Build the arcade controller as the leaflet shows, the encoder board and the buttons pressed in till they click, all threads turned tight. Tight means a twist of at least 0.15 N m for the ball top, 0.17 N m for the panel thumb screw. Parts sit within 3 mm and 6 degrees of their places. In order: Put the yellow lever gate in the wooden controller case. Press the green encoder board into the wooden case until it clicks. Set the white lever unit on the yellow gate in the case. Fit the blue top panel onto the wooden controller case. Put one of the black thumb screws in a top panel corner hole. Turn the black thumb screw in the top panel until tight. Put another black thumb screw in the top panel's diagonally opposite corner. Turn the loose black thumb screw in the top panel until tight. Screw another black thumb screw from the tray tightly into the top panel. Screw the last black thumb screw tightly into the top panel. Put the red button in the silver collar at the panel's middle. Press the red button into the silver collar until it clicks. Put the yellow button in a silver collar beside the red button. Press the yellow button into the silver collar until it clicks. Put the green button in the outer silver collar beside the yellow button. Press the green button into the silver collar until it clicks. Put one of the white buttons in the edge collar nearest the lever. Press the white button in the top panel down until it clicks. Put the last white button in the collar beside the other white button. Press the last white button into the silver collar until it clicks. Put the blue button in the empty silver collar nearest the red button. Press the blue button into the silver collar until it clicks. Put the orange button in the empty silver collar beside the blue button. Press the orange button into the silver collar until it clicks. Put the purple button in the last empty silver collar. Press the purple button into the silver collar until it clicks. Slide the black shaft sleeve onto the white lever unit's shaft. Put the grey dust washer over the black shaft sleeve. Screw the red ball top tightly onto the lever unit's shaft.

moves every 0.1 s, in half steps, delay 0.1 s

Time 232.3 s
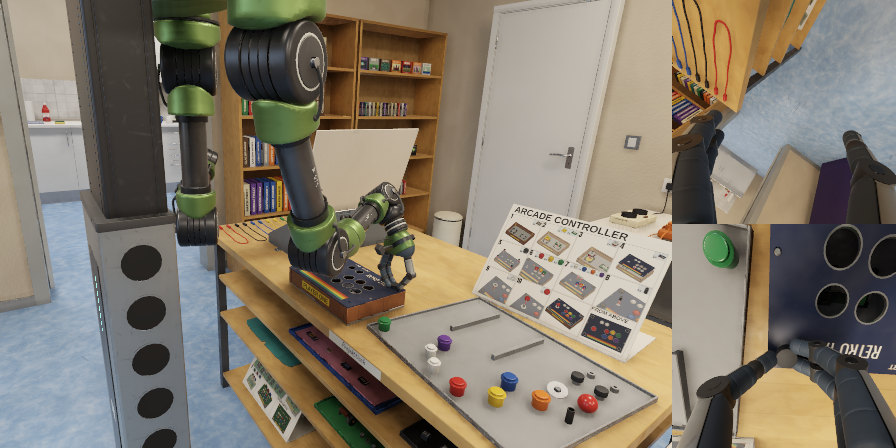C517 R551625518500600500430500572013t500485644i512515645m488516646e500578454 L384608600483583552451539422126t500575645i512426647m488426647e421585506

Rt500506498i500495499m500493498
R503498499500496500500t500500499i500499500m500499500
R502498501502472501500t500499500i500501500m500501500
R502498501502430501500t500498500i500503500m500503500
R502500501502392501500t500498500
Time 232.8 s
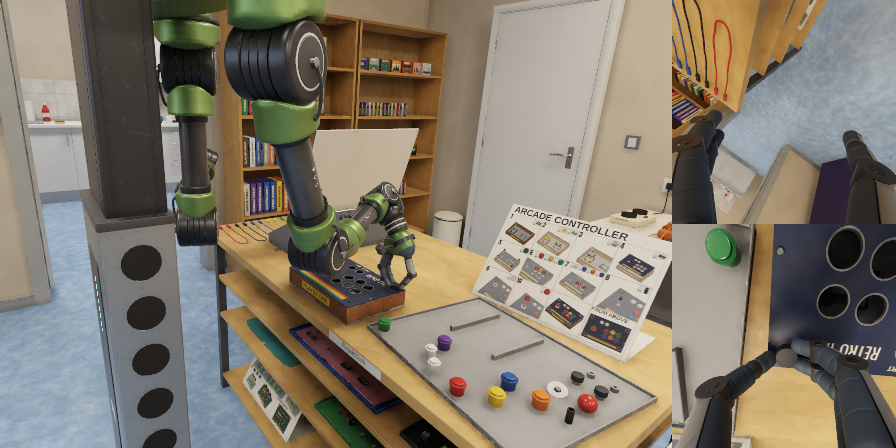C517 R551624518500600500426500567017t500483644i512517646m488518647e500578454 L384608600483583552451539422126t500575645i512426647m488426647e421585506

R502500501500370500500
R501498498501362498500
R499498497501360498500i500499499
R499498497503360499500t500501500
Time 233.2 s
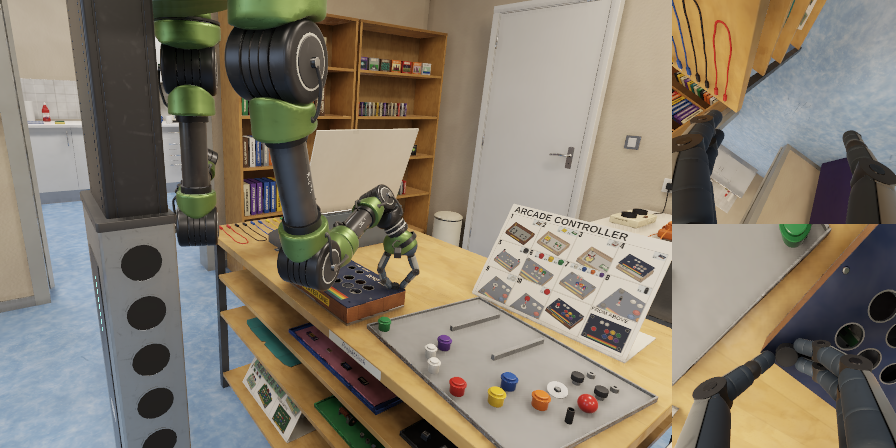C517 R552625518499600499400499503020t500481644i512519646m488519646e496581445 L384608600483583552451539422126t500575645i512426647m488426647e421585506

R500498500503360499500t500501500i500500499m500501500
R502498501504384498500t500501501i500498501m500496500
R502498501504428498500
R501498498504492498500t500497501
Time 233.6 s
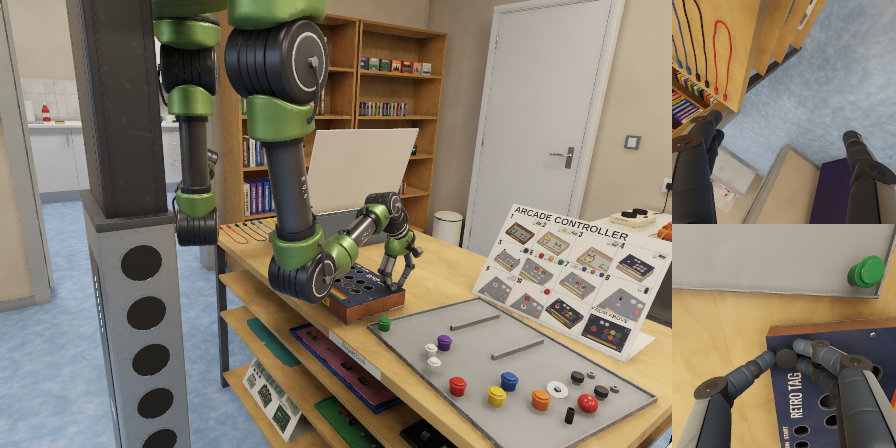C517 R552625518500600499423499436019t500482644i512518646m488519647e493584436 L384608600483583552451539422126t500575645i512426647m488426647e421585506

R500500496503556499500t500501500i500499500m500498499
R500500496500604500500t500508497i500495497m500493497
R501500498500628500500t500515494i500490496m500488496
R501498498500638500500t500517492i500488495m500485494
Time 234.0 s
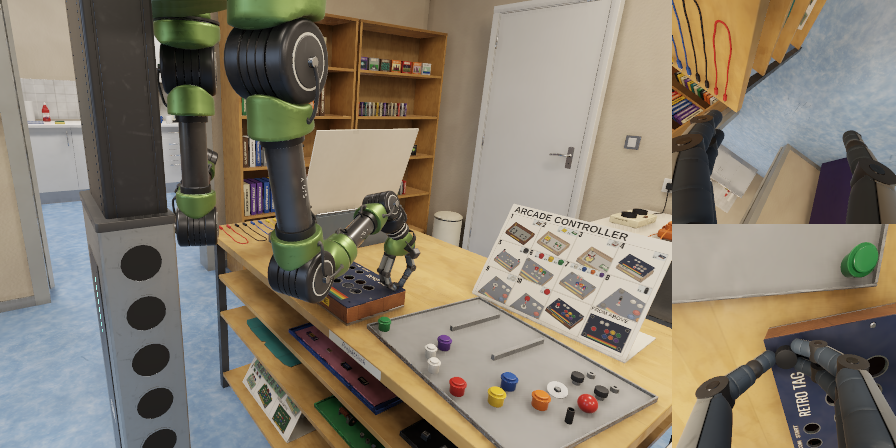C517 R552625518499600500409499460015t500484644i512515645m488517646e493584437 L384608600483583552451539422126t500575645i512426647m488426647e421585506

R501498498501640498500m500485494
R501496498499642497500t500516493i500488496m500484494
R500496500499642497500t500516493m500483494
R500496500497618498500t500508497i500494498m500492497
